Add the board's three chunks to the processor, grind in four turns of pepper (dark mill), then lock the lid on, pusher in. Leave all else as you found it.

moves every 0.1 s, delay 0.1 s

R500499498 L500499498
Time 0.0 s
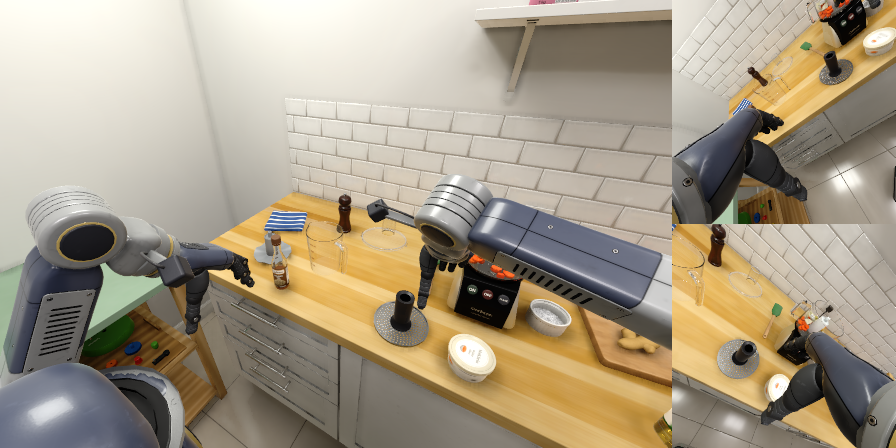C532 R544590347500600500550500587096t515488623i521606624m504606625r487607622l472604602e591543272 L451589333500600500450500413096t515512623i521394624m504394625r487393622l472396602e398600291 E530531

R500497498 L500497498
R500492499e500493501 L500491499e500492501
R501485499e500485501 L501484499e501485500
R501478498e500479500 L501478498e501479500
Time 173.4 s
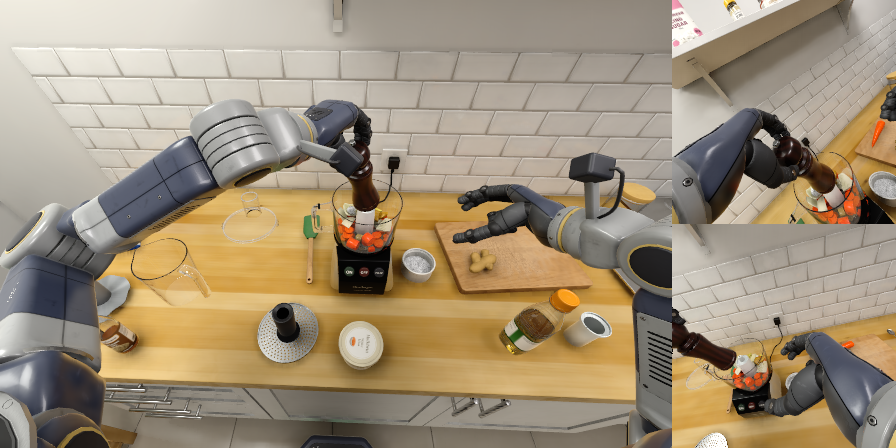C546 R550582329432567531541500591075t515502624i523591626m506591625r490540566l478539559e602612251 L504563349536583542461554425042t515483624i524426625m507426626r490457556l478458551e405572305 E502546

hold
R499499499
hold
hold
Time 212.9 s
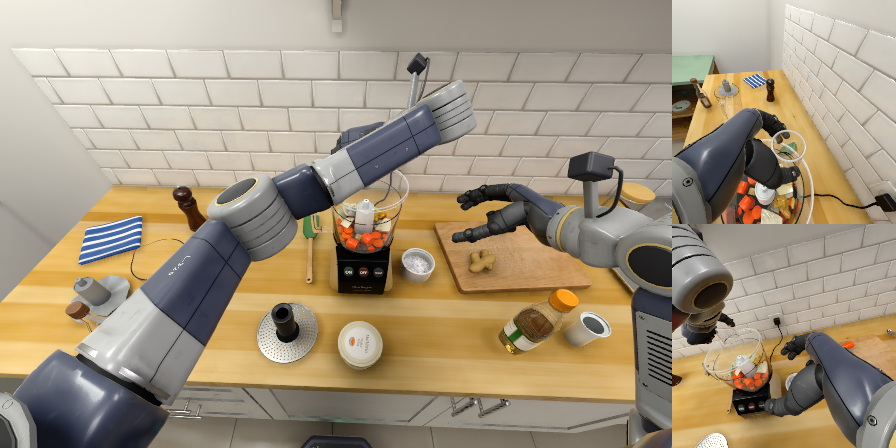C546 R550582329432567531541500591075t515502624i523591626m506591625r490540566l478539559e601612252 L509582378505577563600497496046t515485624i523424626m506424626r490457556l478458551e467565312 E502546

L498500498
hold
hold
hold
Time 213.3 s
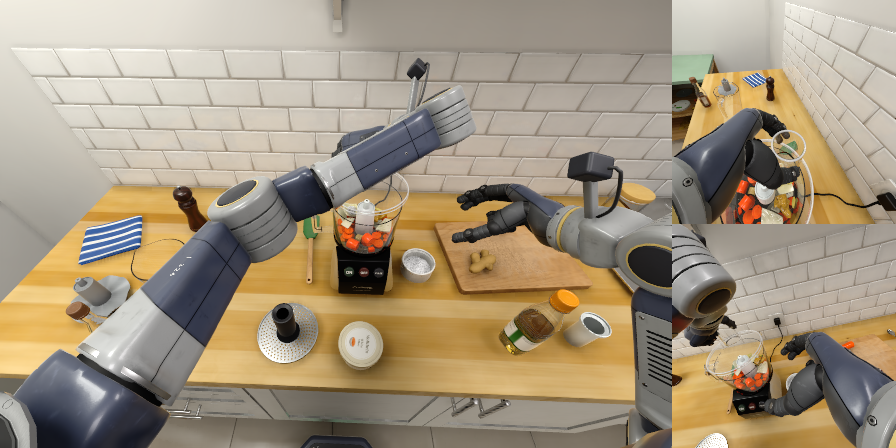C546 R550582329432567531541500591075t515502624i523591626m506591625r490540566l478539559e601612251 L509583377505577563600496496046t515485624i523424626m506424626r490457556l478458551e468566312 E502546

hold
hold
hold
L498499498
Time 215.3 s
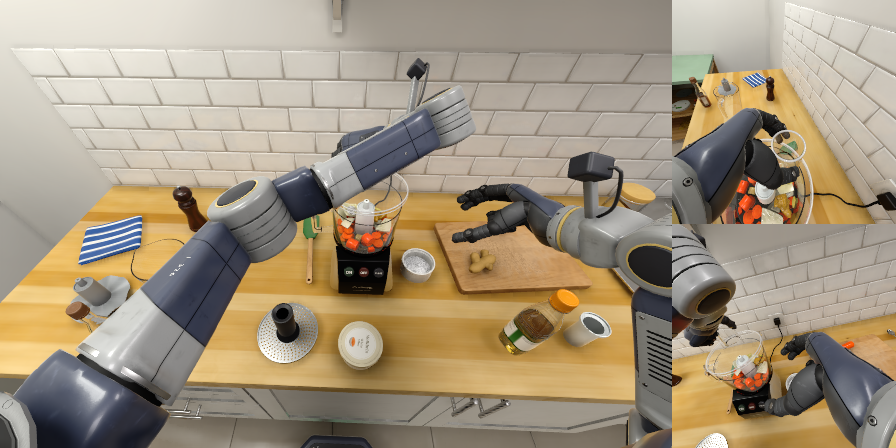C546 R550582329432567531541500591075t515502624i523591626m506591625r490540566l478539559e601612251 L509583377505578563600496496046t515485624i524424626m506424626r490457556l478458551e467566312 E502546

hold
hold
hold
hold
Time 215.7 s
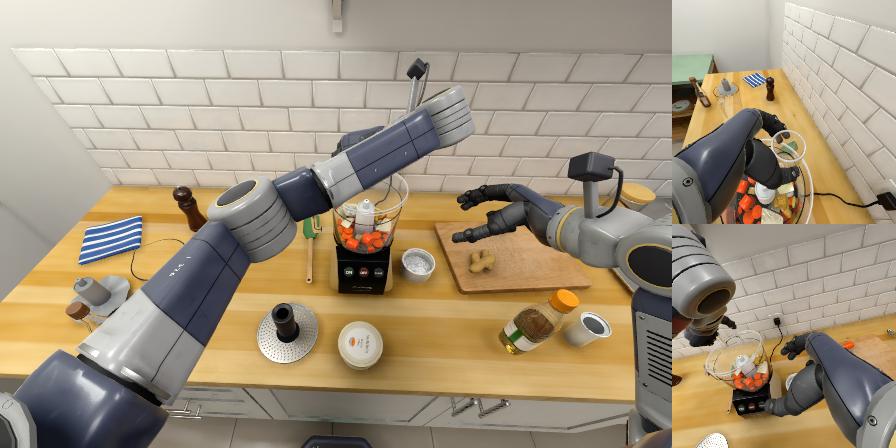C546 R550582329432567531541500591075t515502624i523591626m506591625r490540566l478539559e601612251 L509583377505578563600496496046t515485624i524424626m506424626r490457556l478458551e467566312 E502546

hold
hold
hold
hold
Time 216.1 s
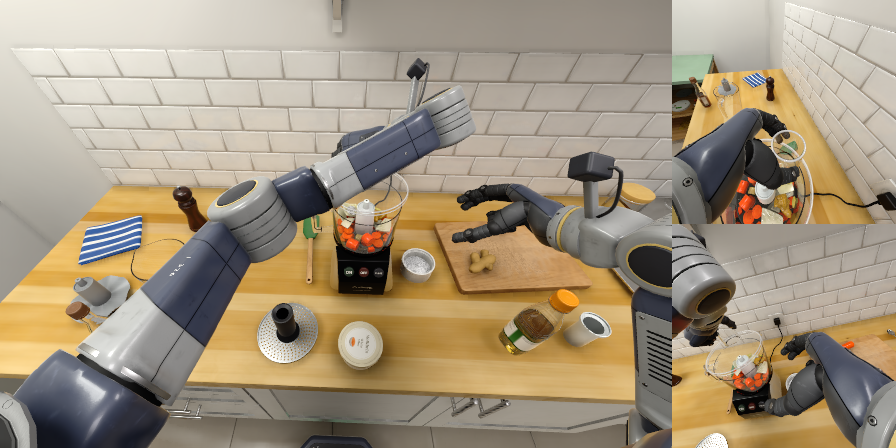C546 R550582329432567531541500591075t515502624i523591626m506591625r490540566l478539559e601612251 L509583377505578563600496496046t515485624i524424626m506424626r490457556l478458551e467566312 E502546

hold
hold
hold
hold
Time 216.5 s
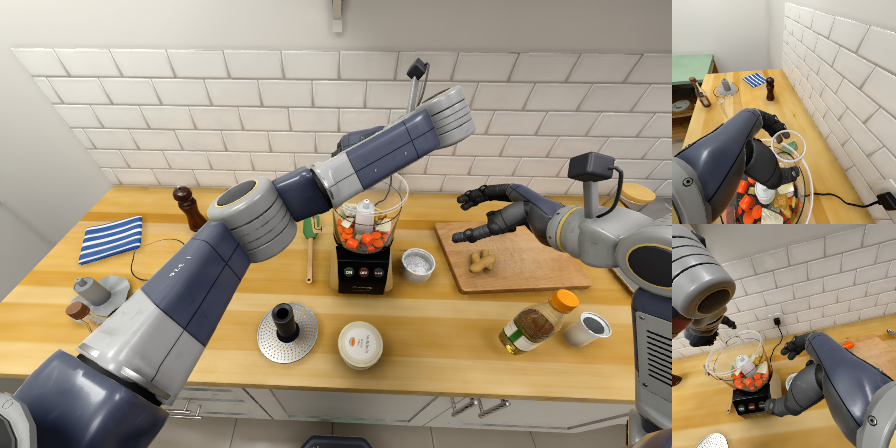C546 R550582329432567531541500591075t515502624i523591626m506591625r490540566l478539559e601612251 L509583377505578563600496496046t515485624i524424626m506424626r490457556l478458551e467566312 E502546

hold
hold
hold
hold
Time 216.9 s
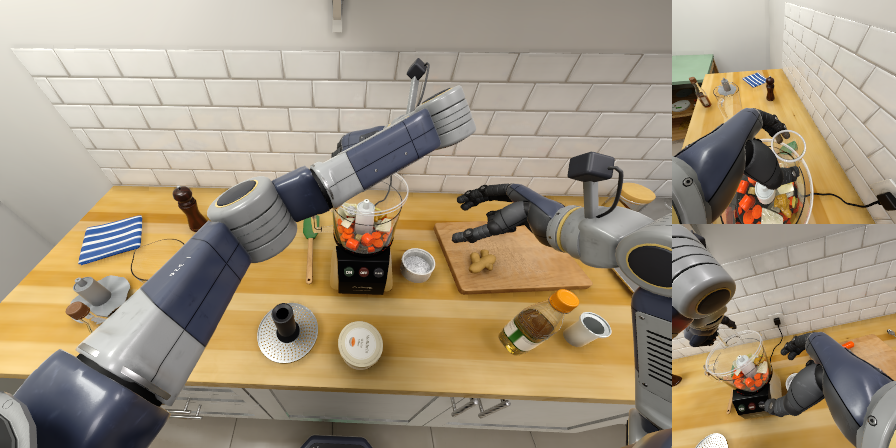C546 R550582329432567531541500591075t515502624i523591626m506591625r490540566l478539559e601612251 L509583377505578563600496496046t515485624i524424626m506424626r490457556l478458551e467566312 E502546

hold
hold
hold
hold
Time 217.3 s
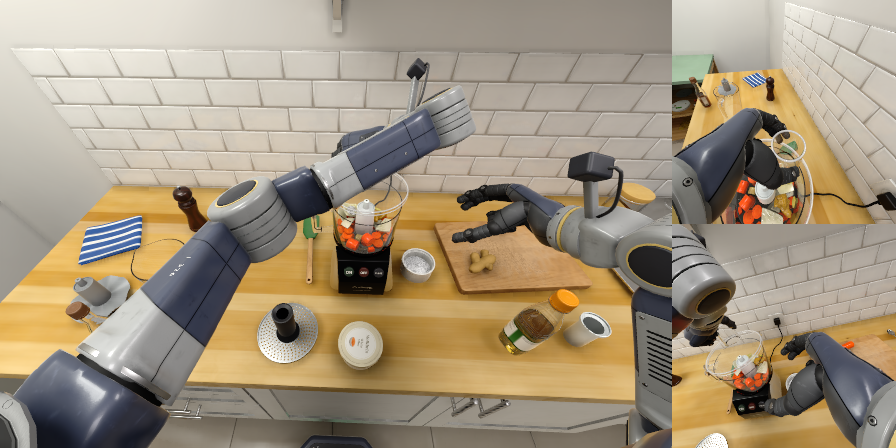C546 R550582329432567531541500591075t515502624i523591626m506591625r490540566l478539559e601612251 L509583377505578563600496496046t515485624i524424626m506424626r490457556l478458551e467566312 E502546

hold
hold
hold
Li498515497m500516494
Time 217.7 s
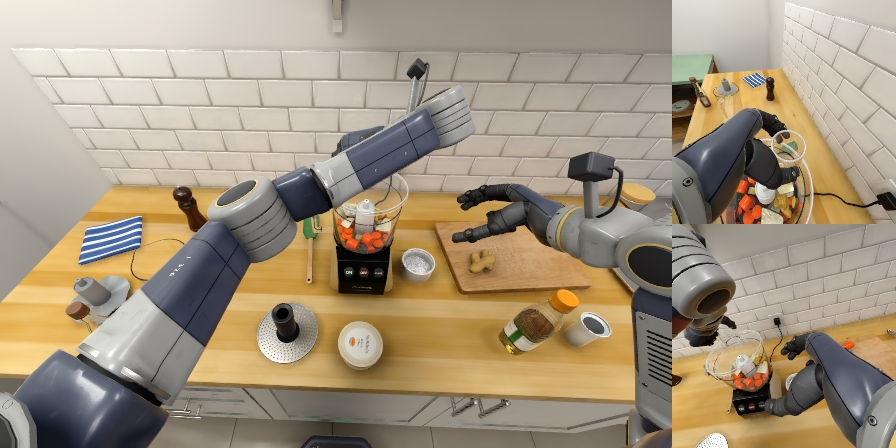C546 R550582329432567531541500591075t515502624i523591626m506591625r490540566l478539559e601612251 L509583377505578563600496496046t515485624i524424626m506424626r490457556l478458551e467566312 E502546

hold
hold
hold
hold
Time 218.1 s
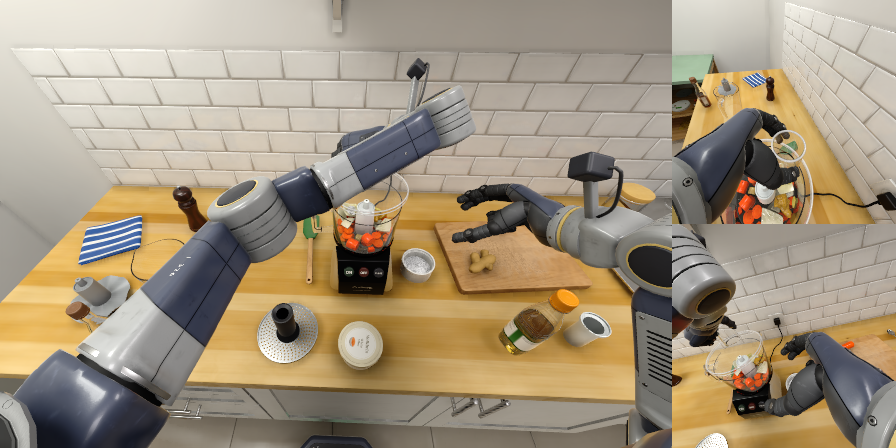C546 R550582329432567531541500591075t515502624i523591626m506591625r490540566l478539559e601612251 L509583377505578563600496496046t515485624i523424625m506424625r490457556l478458551e467566312 E502546

hold
hold
hold
hold
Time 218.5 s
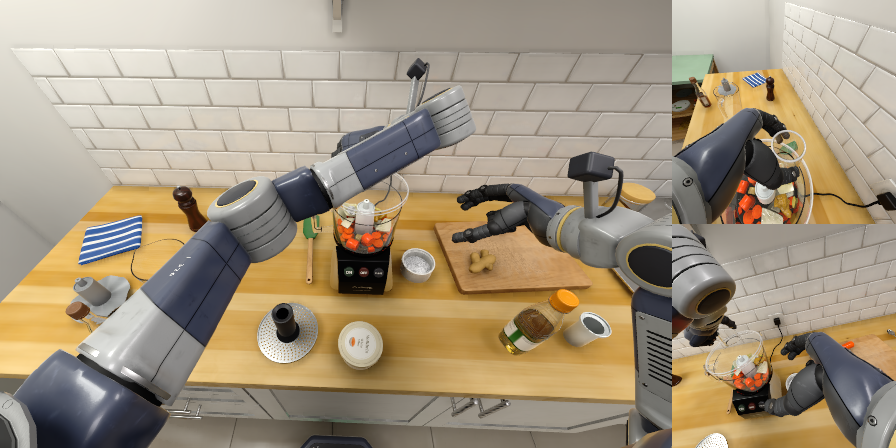C546 R550582329432567531541500591075t515502624i523591626m506591625r490540566l478539559e601612251 L509583377505578563600496496046t515485624i523424625m506424625r490457556l478458551e467566312 E502546

hold
hold
hold
hold
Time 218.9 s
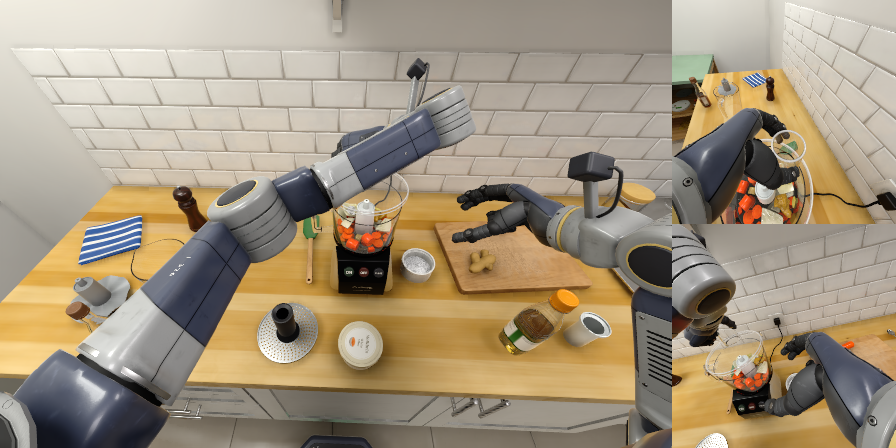C546 R550582329432567531541500591075t515502624i523591626m506591625r490540566l478539559e601612251 L509583377505578563600496496046t515485624i523424625m506424625r490457556l478458551e467566312 E502546

hold
hold
hold
hold
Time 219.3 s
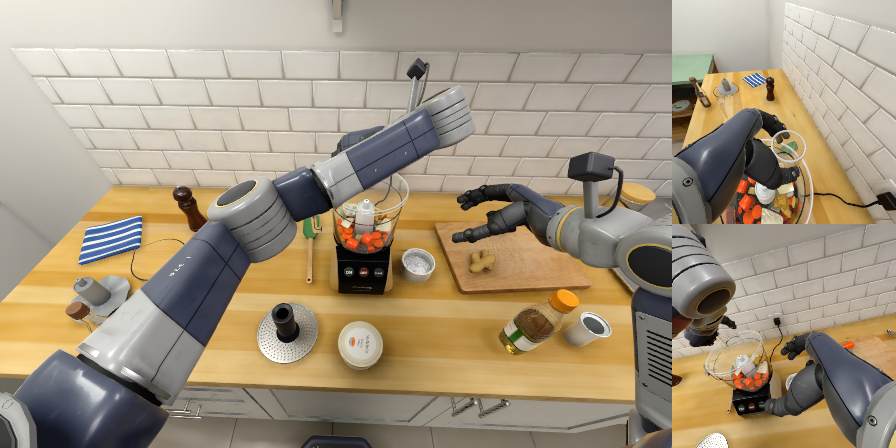C546 R550582329432567531541500591075t515502624i523591626m506591625r490540566l478539559e601612251 L509583377505578563600496496046t515485624i523424625m506424625r490457556l478458551e467566312 E502546

hold
hold
hold
hold
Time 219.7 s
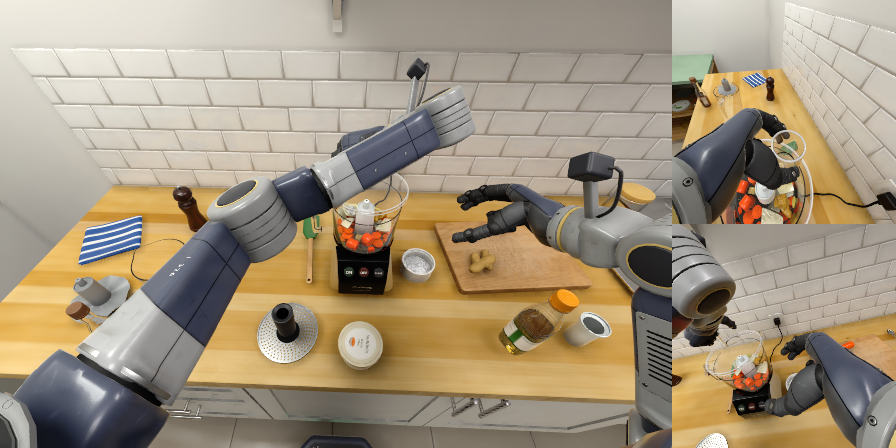C546 R550582329432567531541500591075t515502624i523591626m506591625r490540566l478539559e601612251 L509583377505578563600496496046t515485624i523424625m506424625r490457556l478458551e467566312 E502546

hold
L498504499501499501500
L498509500
L498511501501499501500
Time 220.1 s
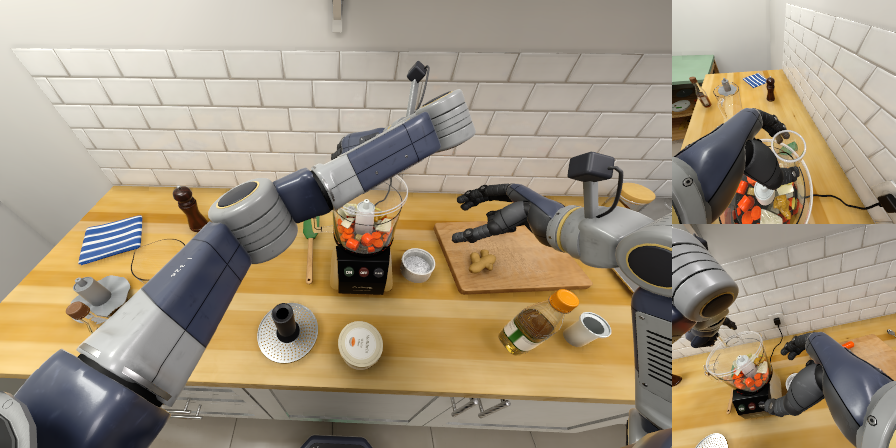C546 R550582329432567531541500591075t515502624i523591626m506591625r490540566l478539559e601612251 L509585378504577564600497497046t515485624i523424625m506424625r490457556l478458551e468566312 E502546

L498509500501499501500
L499507499
L499504498
L499503498
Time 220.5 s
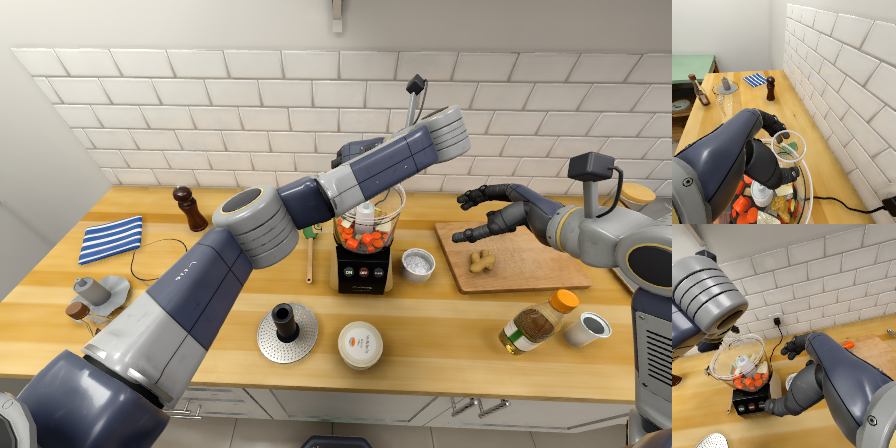C546 R550582329432567531541500591075t515502624i523591626m506591625r490540566l478539559e601612251 L508589378502576565600499498046t515485624i523425625m506424625r490457556l478458551e468569311 E502546

L499503497
L499501496
L500500495
L500500495
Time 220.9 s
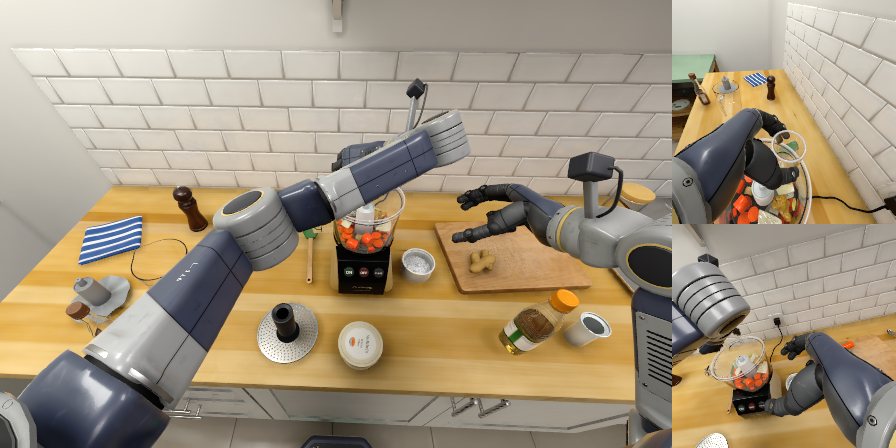C546 R550582329432567531541500591075t515502624i523591626m506591625r490540566l478539559e601612251 L509590378502576565600499498046t514485624i523425625m506424625r490457556l478458551e468570311 E502546

L500500495
L500500496501500500500
L500500496
L500500496503500501500
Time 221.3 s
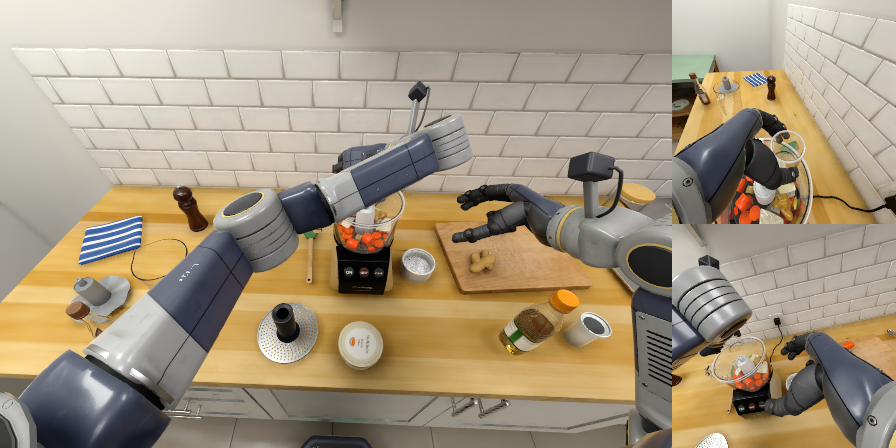C546 R550582329432567531541500591075t515502624i523591626m506591625r490540566l478539559e601612251 L509590376502576565600499498045t513485624i523425625m506424625r490457556l478458551e468571311 E502546

L500501497504500501500
L500501498
L499501499
L499501499
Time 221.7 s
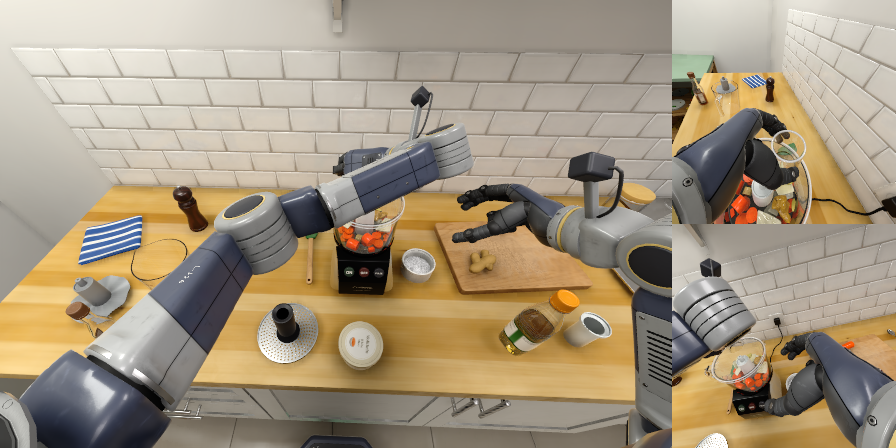C546 R550582329432567531541500591075t515502624i523591626m506591625r490540566l478539559e601612251 L509591376501573568600501498046t514485624i523425625m506424625r490457556l478458551e468572311 E502546

hold
hold
hold
hold
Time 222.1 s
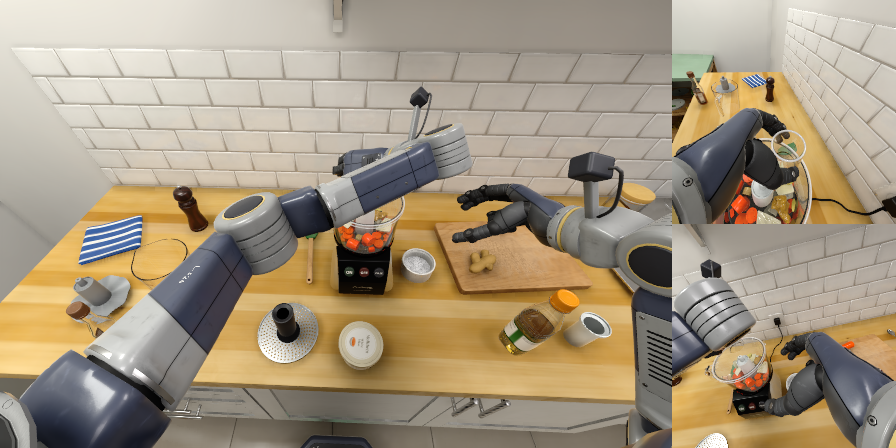C546 R550582329432567531541500591075t515502624i523591626m506591625r490540566l478539559e602612251 L509591377501573568600500498046t514485624i523424625m506423625r490457556l478458551e468572311 E502546

hold
Lt504471494
hold
hold
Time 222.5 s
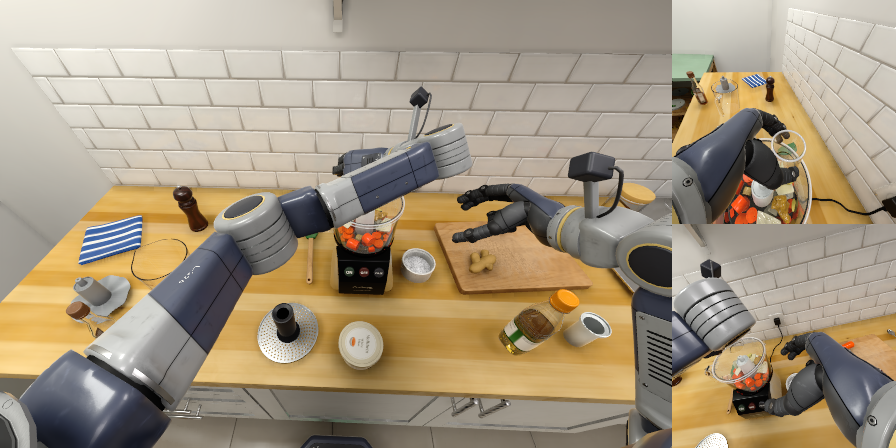C546 R550582329432567531541500591075t515502624i523591626m506591625r490540566l478539559e602612251 L509591377501573568600500498046t514485624i523424625m506423625r490457556l478458551e468572311 E502546

hold
hold
hold
hold
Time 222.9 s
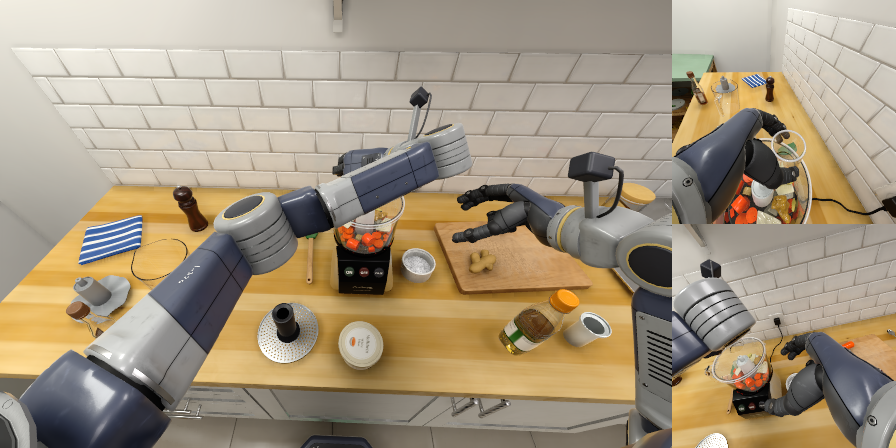C546 R550582329432567531541500591075t515502624i523591626m506591625r490540566l478539559e602612251 L509591377501573568600500497046t514485624i523424625m506423625r490457556l478458551e468572311 E502546

hold
hold
hold
hold
